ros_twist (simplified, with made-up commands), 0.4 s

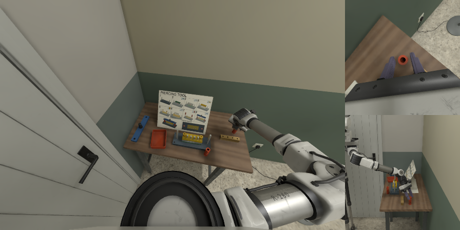R 707 -431 70, 34 -38 -86, -75 -66 -1, 40. Base. Head 0 49. Camera 248 0 707, 66 0 -75, 0 -100 0

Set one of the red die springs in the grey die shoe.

twist: {linear: {x: 0.000, y: 0.000, z: -0.023}, angular: {x: 0.00, y: 0.00, z: 0.00}}
gripper: {position: 0.040}
cmd_vel: {linear: {x: 0.000, y: 0.000}, angular: {z: 0.000}}
head: {pan: 0.00, tilt: 0.00}
